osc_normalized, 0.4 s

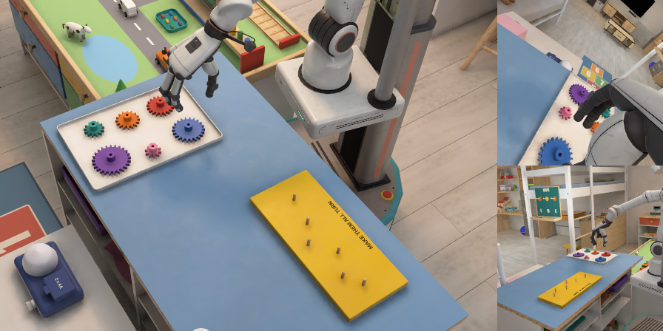R 536 110 155, -2 0 -100, 99 13 -1, 74, tips 22 17 177, 33 113 178, 9 112 178, -14 57 94, -30 55 85. Camera 949 1374 1455, -28 -58 -77, -93 37 5

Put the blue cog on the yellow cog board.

[0.040, -0.100, -0.388, 0.000, 0.002, 0.052, 0.33, 0.000, 0.078, 0.000, 0.000, -0.054, 0.000, 0.000, -0.053, 0.000, 0.000, 0.000, 0.000, 0.000, 0.000, 0.000]
